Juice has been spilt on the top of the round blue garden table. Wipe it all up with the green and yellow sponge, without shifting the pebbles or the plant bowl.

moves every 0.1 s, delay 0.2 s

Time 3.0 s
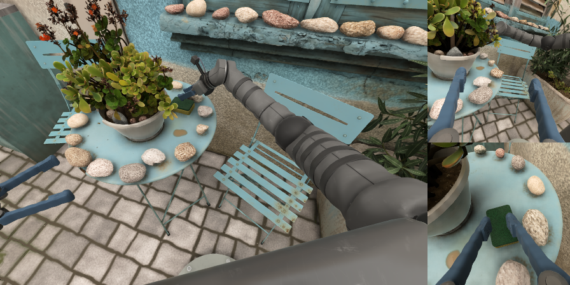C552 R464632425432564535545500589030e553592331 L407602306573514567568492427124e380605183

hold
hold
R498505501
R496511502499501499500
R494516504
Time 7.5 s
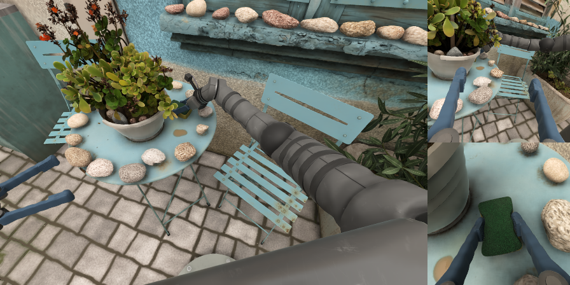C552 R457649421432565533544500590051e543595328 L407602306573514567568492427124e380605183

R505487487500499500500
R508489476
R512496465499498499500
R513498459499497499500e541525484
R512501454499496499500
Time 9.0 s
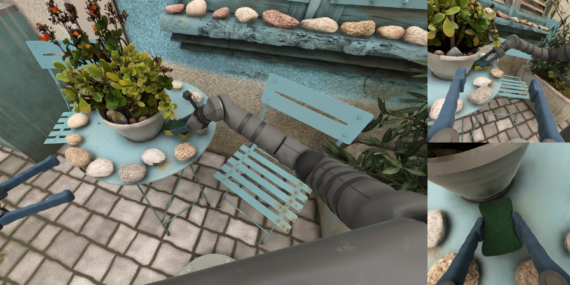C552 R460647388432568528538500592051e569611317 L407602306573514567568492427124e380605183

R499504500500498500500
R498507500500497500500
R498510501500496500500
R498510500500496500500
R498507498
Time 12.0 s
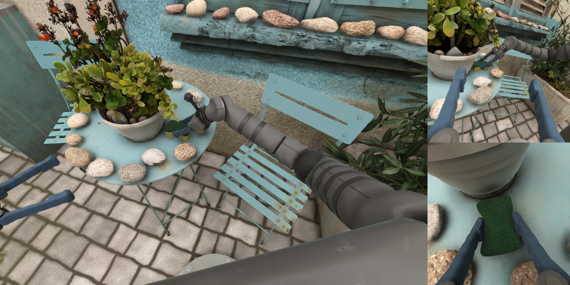C552 R461650390430568524533500595051e568610318 L407602306573514567568492427124e380605183

R495502500
R492502492
R491502485
R491502480
R495503481
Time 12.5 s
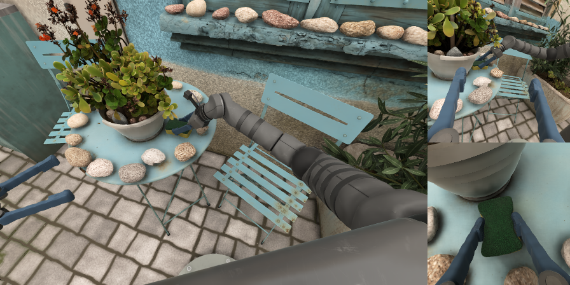C552 R460650391430568524533500594051e566609319 L407602306573514567568492427124e380605183

R499503484
R503503491
R506503497
R508502504
R509502510
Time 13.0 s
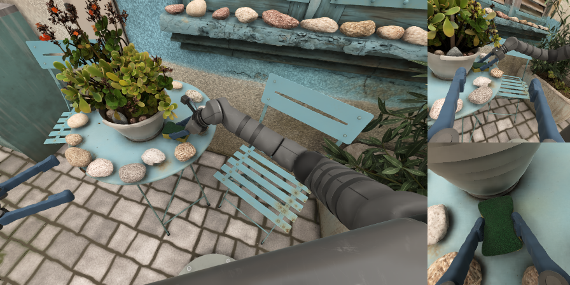C552 R458650385430568525533500594051e569612316 L407602306573514567568492427124e380605183

R508502518
R507502524500501500500
R506501527
R506499529500501501500
R507496530500501501500
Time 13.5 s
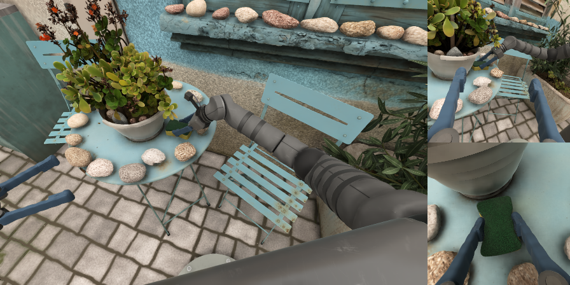C552 R461650392430567524533500594051e567609319 L407602306573514567568492427124e380605183

R506493531501502501500
R503491531501502501500
R499491529501502501500
R497493525
R497495519
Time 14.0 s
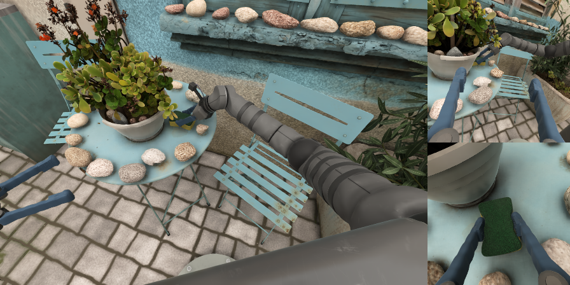C552 R463648404430566526535500594051e564605323 L407602306573514567568492427124e380605183

R498497512501501500500
hold
hold
hold
hold
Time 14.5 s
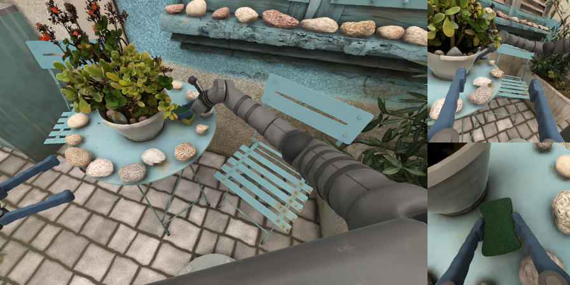C552 R462646410430566527536500593051e558601326 L407602306573514567568492427124e380605183

R498500506500501500500
R497500514
R495500524500502501500
R495501530500503501500
R494502529500504501500
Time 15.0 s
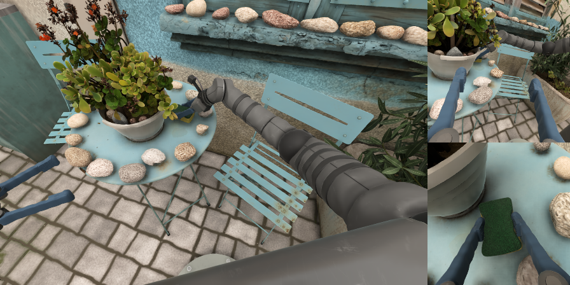C552 R461646414430566528537500593051e554599327 L407602306573514567568492427124e380605183

R495505523
R497509514501502500500
R498510508
R499508503
R499504502
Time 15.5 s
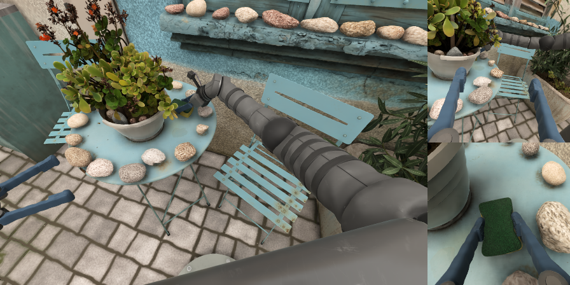C552 R459648423430565530540500592051e544592330 L407602306573514567568492427124e380605183

hold
hold
hold
R501501500500500500535
hold
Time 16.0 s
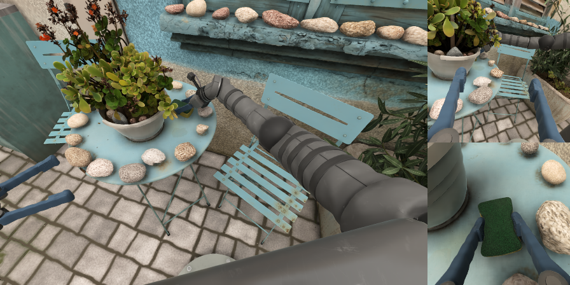C552 R459649423430564531540500592051e541591330 L407602306573514567568492427124e380605183

hold
R500501500
hold
hold
R500499500
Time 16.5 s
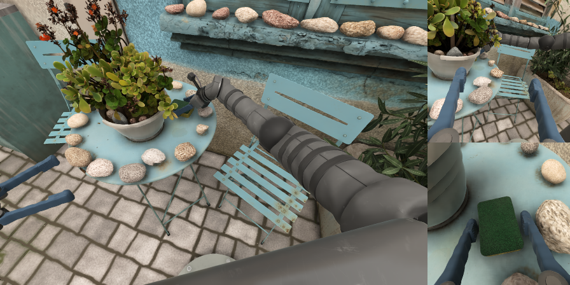C552 R459650423430564531540500592086e541591330 L407602306573514567568492427124e380605183

R502493499
R504486498
R507478497
R509473496e523506500
R512470494
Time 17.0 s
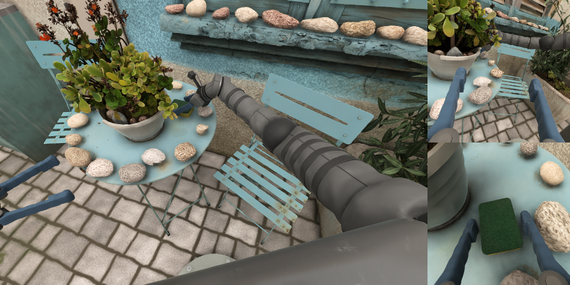C552 R460647423430565531540500592086e544592330 L407602306573514567568492427124e380605183

R515469493
R519466491
R522465490
R520470491
R515478493
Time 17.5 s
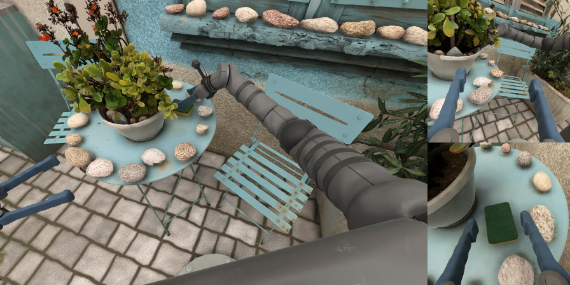C552 R467632420430565531541499591086e559594330 L407602306573514567568492427124e380605183

R508488496
hold
hold
hold
hold
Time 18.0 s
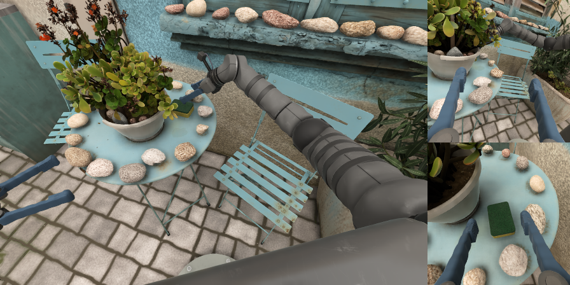C552 R471626418430565531540500592086e565593330 L407602306573514567568492427124e380605183

hold
hold
hold
hold
hold
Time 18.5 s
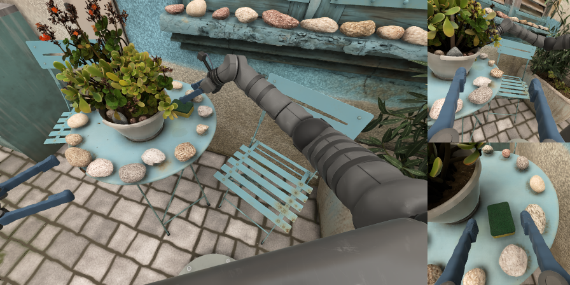C552 R471626418430564531540500592086e565593330 L407602306573514567568492427124e380605183

hold
hold
hold
hold
hold
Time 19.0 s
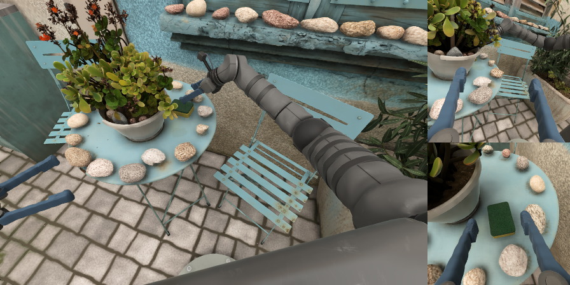C552 R471626418430564531540500592086e565593330 L407602306573514567568492427124e380605183

hold
hold
hold
hold
hold
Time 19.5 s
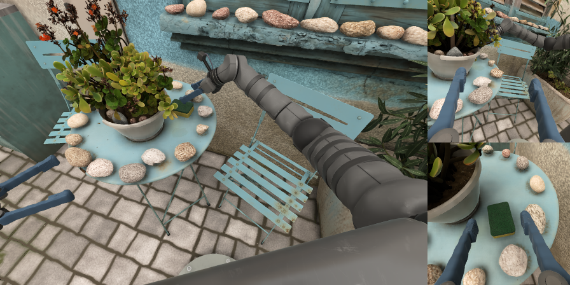C552 R471626418430564531540500592086e565593330 L407602306573514567568492427124e380605183

done
